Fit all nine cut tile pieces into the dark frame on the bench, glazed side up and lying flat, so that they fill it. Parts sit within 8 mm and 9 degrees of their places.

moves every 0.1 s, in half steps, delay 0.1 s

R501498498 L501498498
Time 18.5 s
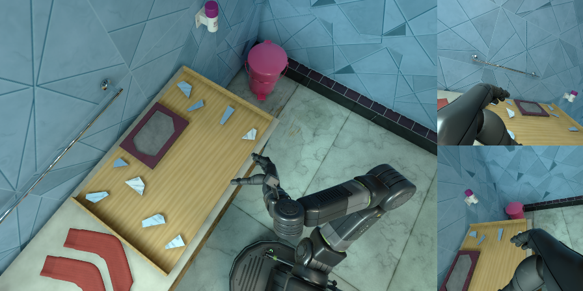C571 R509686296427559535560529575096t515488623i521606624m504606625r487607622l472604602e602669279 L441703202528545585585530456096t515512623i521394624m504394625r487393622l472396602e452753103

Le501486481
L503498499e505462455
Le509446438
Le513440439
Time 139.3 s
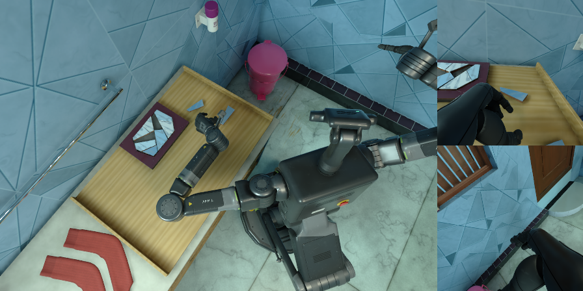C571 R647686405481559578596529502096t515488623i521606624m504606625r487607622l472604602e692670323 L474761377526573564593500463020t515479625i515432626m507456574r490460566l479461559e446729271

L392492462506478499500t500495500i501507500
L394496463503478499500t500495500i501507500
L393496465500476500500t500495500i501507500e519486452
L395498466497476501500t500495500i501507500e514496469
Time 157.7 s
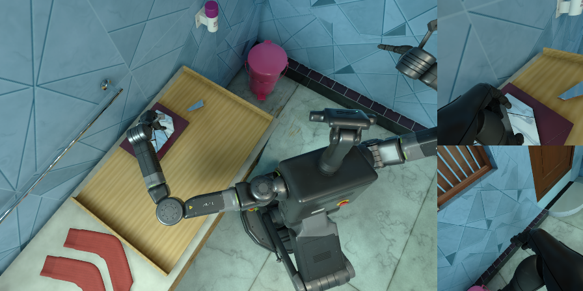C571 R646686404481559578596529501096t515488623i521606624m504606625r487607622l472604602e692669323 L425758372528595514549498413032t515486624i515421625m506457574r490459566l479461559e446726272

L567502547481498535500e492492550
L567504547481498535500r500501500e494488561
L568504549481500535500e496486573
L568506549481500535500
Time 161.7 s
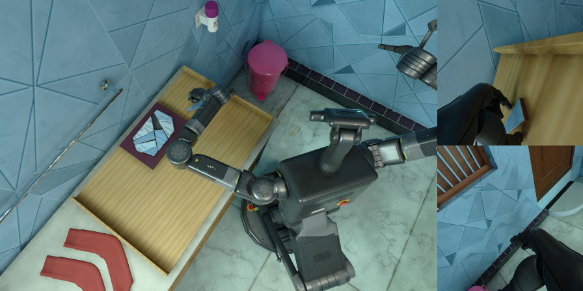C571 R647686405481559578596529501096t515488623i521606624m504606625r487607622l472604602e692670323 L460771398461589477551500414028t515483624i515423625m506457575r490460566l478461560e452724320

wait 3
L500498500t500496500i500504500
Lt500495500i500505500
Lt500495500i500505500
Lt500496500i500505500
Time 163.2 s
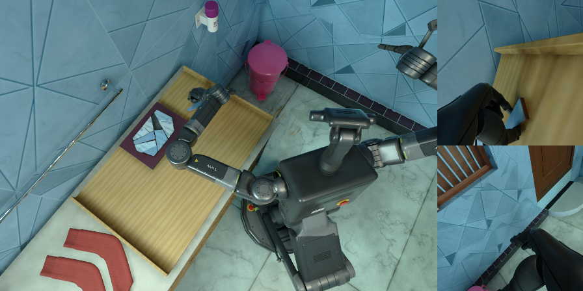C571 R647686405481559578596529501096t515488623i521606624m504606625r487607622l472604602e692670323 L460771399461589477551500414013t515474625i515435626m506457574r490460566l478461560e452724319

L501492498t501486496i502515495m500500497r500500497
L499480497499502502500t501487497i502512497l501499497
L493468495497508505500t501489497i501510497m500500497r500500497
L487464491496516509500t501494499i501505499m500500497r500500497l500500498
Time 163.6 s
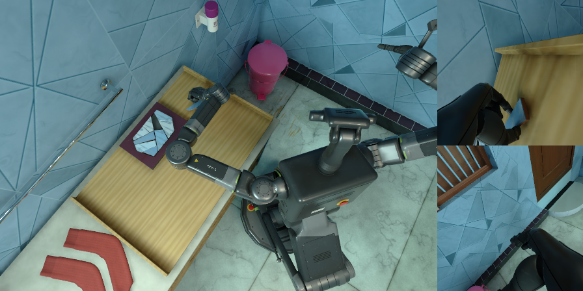C571 R647686405481559578596529501096t515488623i521606624m504606625r487607622l472604602e692670323 L459769398460589477550500413012t515473624i515436626m506457572r490460564l479460557e452724319

L479468485494524513500m500500497r500500497l500500498
L475472480493530517500i501506498m500500497r500500497l500500498
L472478478492534519500i501507498m500500497l500499498
L472484478494534520500t500491498i501509498m500500497r500499498l500499498
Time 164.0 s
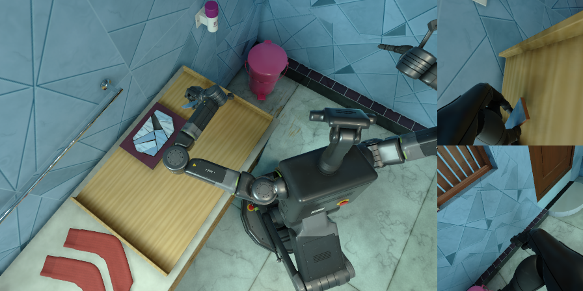C571 R647686405481559578596529502096t515488623i521606624m504606625r487607622l472604602e692670323 L454762395446582482530500405013t516474624i515436625m506456568r490460560l479460554e449722311

L469486478495534521500t500490497i501510497m500500497r500499498l500499498
L470488477496536519500t500488497i501511497m500500497r500499498l500499498
L470490477497536518500t500490497i501509497r500499498l500499498
L468490476499536516500t500494499i501506499m500499498
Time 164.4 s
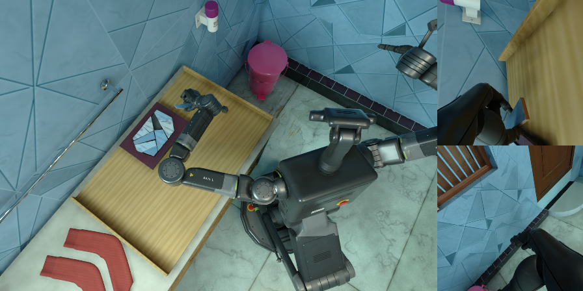C571 R647686405481559578596529502096t515488623i521606624m504606625r487607622l472604602e692670323 L448760392433574493509499400012t515473624i515436625m506456564r490459558l478459552e447722302

L467492474500538514500m500499500r499499499
L467492474501538513500t501493499i501507498r499499500l500501501
L467494474502538511500
L462494474502538508500m500500501
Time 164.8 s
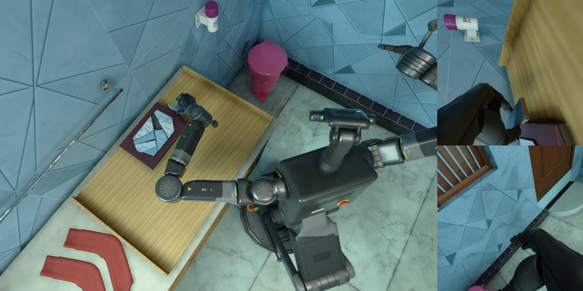C571 R647686405481559578596529502096t515488623i521606624m504606625r487607622l472604602e692670323 L440759387427566515479499402013t515474624i515436625m507455564r490458557l478459552e445725283

L462494474501540506500t500491498i501508498l501500500
L459494474501540503500t500493498i501507498
L461494475500540500500t500492498i501508498
L459496474500542500500t500490498i501510498m500500499r500499499l500499499
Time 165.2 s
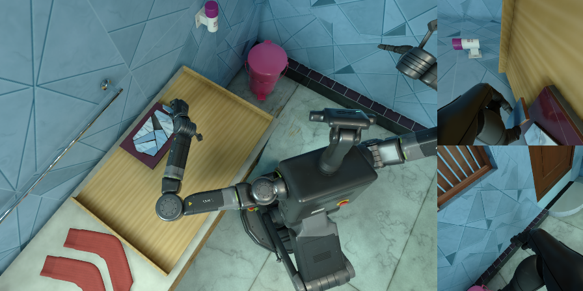C571 R647686405481559578596529502096t515488623i521606624m504606625r487607622l472604602e692670323 L433758383431565532456498410013t515473624i515435625m507455564r490458557l478459552e446726272

L459496474498542499500t501489497i502511497
L458498476495540497500t501487497i502513496
L460498477495540494500t501486497i502514496
L462500478493540493500m500499499
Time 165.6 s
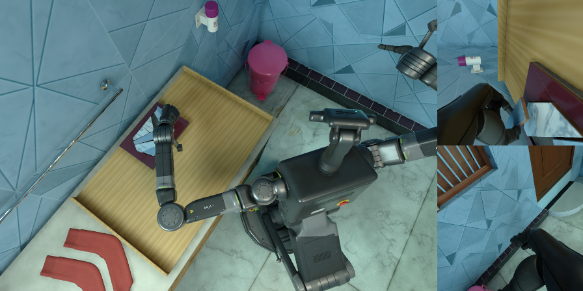C571 R647686404481559578596529502096t515488623i521606624m504606625r487607622l472604602e692670323 L424758379444567548433498426012t515473624i515436625m507455563r490457556l478458551e448727264

L462500478492540494500t501486496r500500499
L464500482492540494500t501489497i502512497
L465502483492538494500t501490497i502510497
L473506486491532496500t500492498i501509497
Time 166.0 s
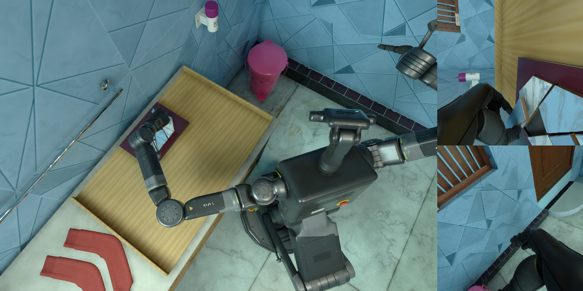C571 R646686404481559578596529502096t515488623i521606624m504606625r487607622l472604602e692670323 L416759375464573559414498450013t515473624i515435626m507455563r490457556l478458551e447727269

L481508489492522497500t500495499i501506498m500501501
L487510494494514498500r500500501l501501501
L493506495496508499500m500501502
Lr500501502
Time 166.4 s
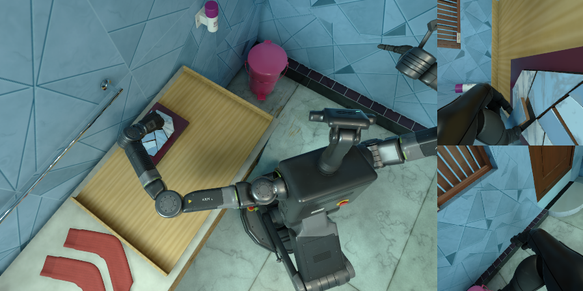C571 R646686405481559578596529502096t515488623i521606624m504606625r487607622l472604602e692670323 L413761373472576559408498460013t515474624i515435625m507455563r490457556l478458551e446726274

hold
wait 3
L503496502
hold
hold
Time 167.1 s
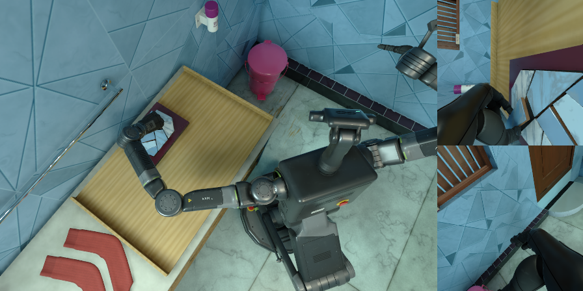C571 R646686405481559578596529502096t515488623i521606624m504606625r487607622l472604602e692670323 L413762373473576559408497461013t515474624i515435625m507456564r490458558l479459552e446726275

hold
hold
L502498501501502503500
L503502502
L503504502
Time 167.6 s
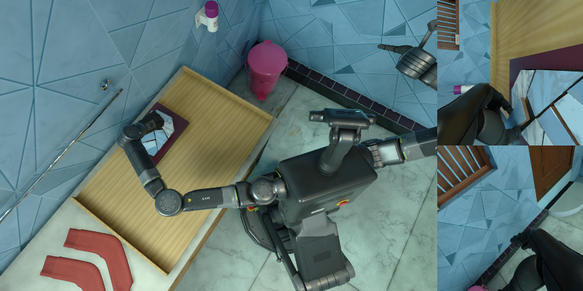C571 R646686405481559578596529502096t515488623i521606624m504606625r487607622l472604602e692670323 L413762373472576559408497461013t515474624i515435625m507456564r490458558l479459552e446726276

L503506499
L501506498
L501508498
L503508499
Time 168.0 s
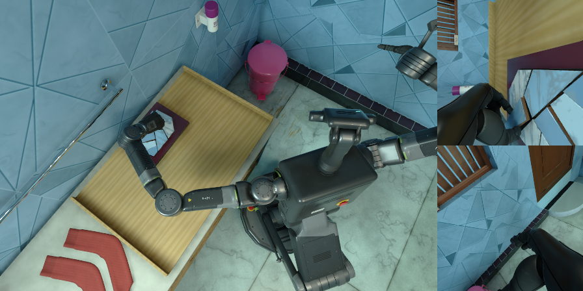C571 R646686405481559578596529502096t515488623i521606624m504606625r487607622l472604602e692670323 L413764373472575559408496462013t515474624i515435625m507456564r490458558l479459552e446726276

L504506498
hold
L501498498
hold
hold
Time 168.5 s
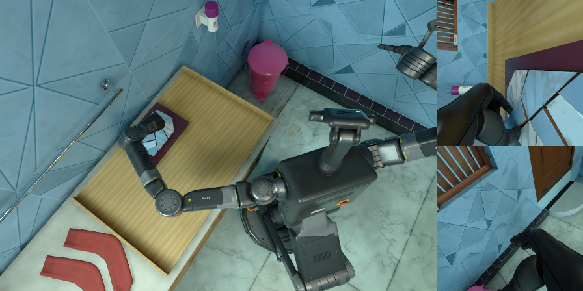C571 R646686405481559578596529502096t515488623i521606624m504606625r487607622l472604602e692670323 L413765373472575559408496462013t515474624i515435625m507456564r490458558l479459552e446727275

hold
L503498499502500501500t500497499i500503499
Lt500501500i500501500
Li500499500
L503494499t500502500i500498500
L503488499498500499500t500502500i500498500
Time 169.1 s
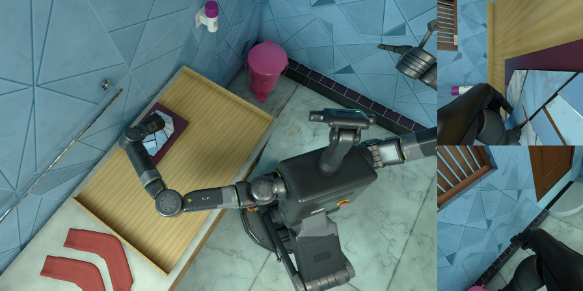C571 R646686405481559578596529502096t515488623i521606624m504606625r487607622l472604602e692670323 L413765373472575560408496462015t515475624i515434625m507456565r490458558l479459552e446727275

L503480499t500505500i500494500m500500502r500500502l500501502
L504462498500498500500t500509500i500489500m500501505r500501505
L509440494500496500500t500514500i500484500m500500506r500500504l500501505
L528422481497486501500t500517500i500482500m500500506r500500503
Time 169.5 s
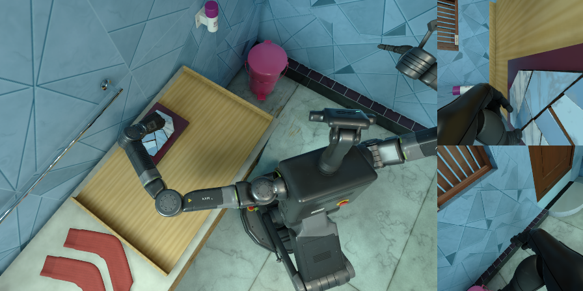C571 R646686405481559578596529501096t515488623i521606624m504606625r487607622l472604602e692670323 L413760373472575559408497461025t515482624i515426625m507456568r490459561l478460554e446726274

L549418468494478498500t500512500m500500505r500500502l500501504
L563428458489470495500r500500502
L568446455487468491500r500500502
L564462457483468486500r500500502l501500501
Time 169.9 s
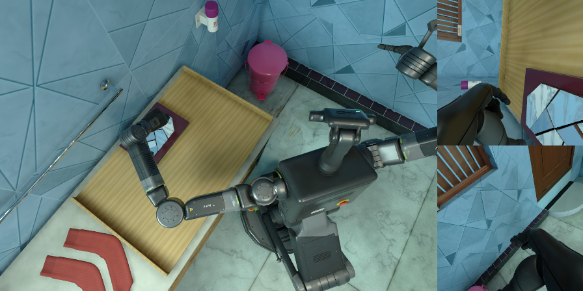C571 R646686405481559578596529501096t515488623i521606624m504606625r487607622l472604602e692670323 L421747367466578552414496449047t515495624i515411625m507456573r490459564l478461558e447726266

L556474461480472484500
L550482466478474480500r500501501
L547488471478474480500
L541494475480478479500
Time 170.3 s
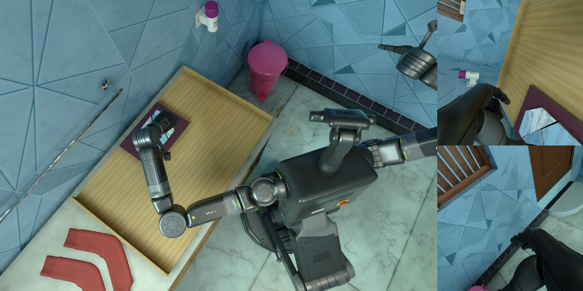C571 R647686404481559578596529501096t515488623i521606624m504606625r487607622l472604602e692670323 L433741358465587534426496433048t515496624i515411625m507456574r490459565l479461559e449727261

L534498480484482481500
L524504483487488484500
L517508490491492489500
L509506494
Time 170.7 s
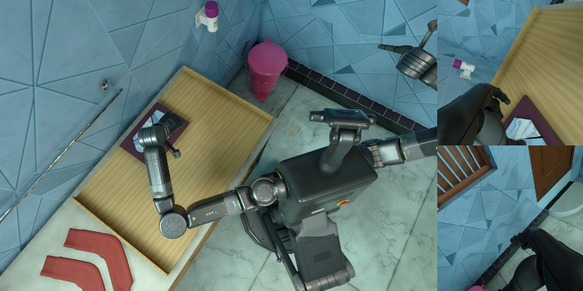C571 R647686404481559578596529502096t515488623i521606624m504606625r487607622l472604602e692670323 L440742353474595518436497423048t515496624i515411625m507456574r490460566l479461559e449727260

L504500498498498499500
hold
L502498501
hold
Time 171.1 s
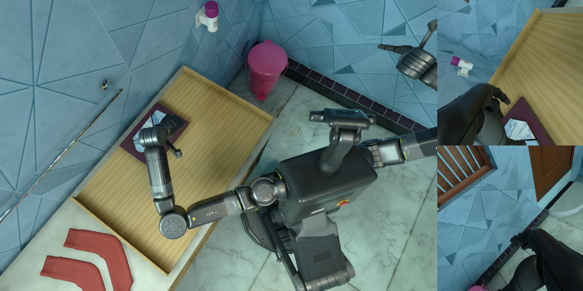C571 R647686404481559578596529502096t515488623i521606624m504606625r487607622l472604602e692670323 L441742352475596516437497423048t515496624i515411625m507456574r490460566l479461559e449727260

hold
hold
hold
hold
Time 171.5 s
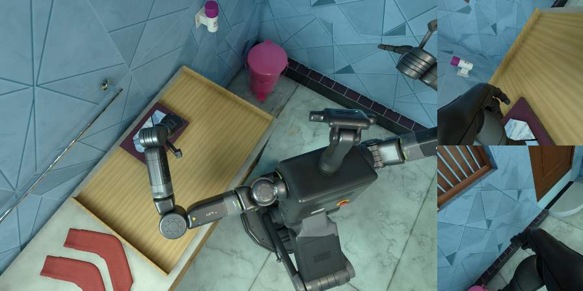C571 R647686404481559578596529502096t515488623i521606624m504606625r487607622l472604602e692670323 L441742352475596516437497423048t515496624i515411625m507456574r490460566l479461559e449727260

hold
hold
hold
hold
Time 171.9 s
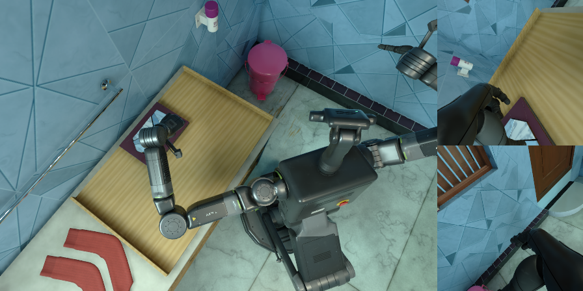C571 R647686404481559578596529502096t515488623i521606624m504606625r487607622l472604602e692670323 L441742352475596516437497423048t515496624i515411625m507456574r490460566l479461559e449727260

done
